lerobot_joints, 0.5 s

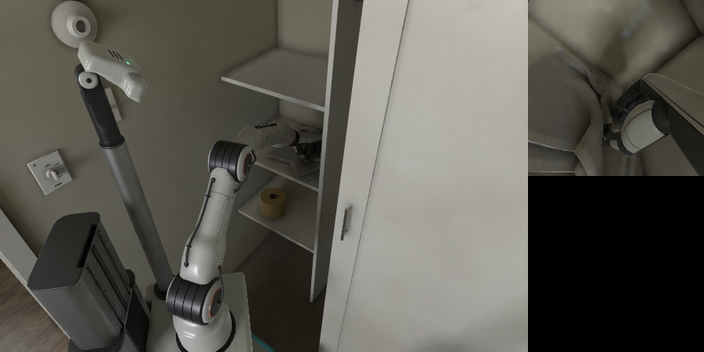R joints -62 43 74 -72 31 64, 530 701 891, 30 10 -95, 75 60 30, 32, tips 21 39 177, 30 93 178, 6 93 178, -18 94 172, -40 97 155. Torso joints 424. Camera 206 -502 1798, 7 77 -64, 99 -13 -4
{"j1.pos": -62.1, "j2.pos": 42.6, "j3.pos": 74.1, "j4.pos": -71.7, "j5.pos": 30.7, "j6.pos": 64.4, "grip.pos": 24, "thumb_x.pos": 21.0, "thumb_y.pos": 39.4, "thumb_z.pos": 176.8, "index_x.pos": 30.0, "index_y.pos": 92.9, "index_z.pos": 177.9, "middle_x.pos": 5.6, "middle_y.pos": 93.5, "middle_z.pos": 177.9, "ring_x.pos": -17.7, "ring_y.pos": 93.7, "ring_z.pos": 172.4, "little_x.pos": -39.6, "little_y.pos": 96.9, "little_z.pos": 154.8, "t1.pos": 424.4}

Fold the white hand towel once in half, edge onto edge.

{"j1.pos": -61.8, "j2.pos": 43.1, "j3.pos": 72.5, "j4.pos": -66.3, "j5.pos": 31.3, "j6.pos": 58.4, "grip.pos": 23, "thumb_x.pos": 21.2, "thumb_y.pos": 42.5, "thumb_z.pos": 176.8, "index_x.pos": 30.0, "index_y.pos": 90.9, "index_z.pos": 177.9, "middle_x.pos": 5.6, "middle_y.pos": 91.0, "middle_z.pos": 177.9, "ring_x.pos": -17.7, "ring_y.pos": 91.7, "ring_z.pos": 172.4, "little_x.pos": -39.1, "little_y.pos": 94.4, "little_z.pos": 154.7, "t1.pos": 424.4}
